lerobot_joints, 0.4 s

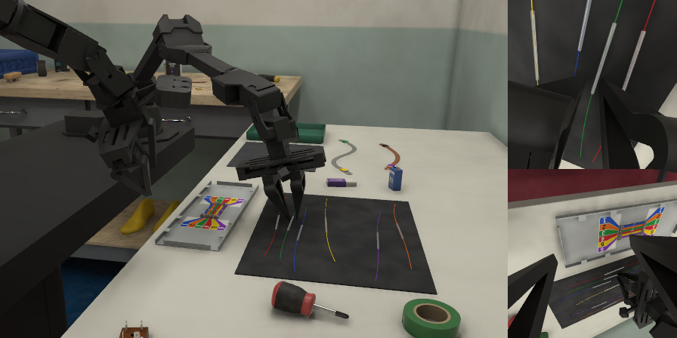R joints 58 13 106 0 34 46, 312 -64 111, 23 38 -89, -24 91 33, 66. L joints 45 56 46 -12 68 136, 518 65 16, 25 1 -97, -97 4 -25, 12. Camera 595 -742 347, -17 94 -30, 98 18 1
{"right_j1.pos": 58.1, "right_j2.pos": 12.9, "right_j3.pos": 106.2, "right_j4.pos": 0.5, "right_j5.pos": 34.3, "right_j6.pos": 46.3, "right_grip.pos": 100, "left_j1.pos": 45.1, "left_j2.pos": 56.5, "left_j3.pos": 45.6, "left_j4.pos": -11.6, "left_j5.pos": 68.5, "left_j6.pos": 136.3, "left_grip.pos": 19}

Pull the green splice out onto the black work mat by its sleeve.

{"right_j1.pos": 58.1, "right_j2.pos": 12.9, "right_j3.pos": 106.2, "right_j4.pos": 0.5, "right_j5.pos": 34.3, "right_j6.pos": 46.3, "right_grip.pos": 100, "left_j1.pos": 45.1, "left_j2.pos": 56.2, "left_j3.pos": 45.1, "left_j4.pos": -11.6, "left_j5.pos": 70.5, "left_j6.pos": 136.2, "left_grip.pos": 19}
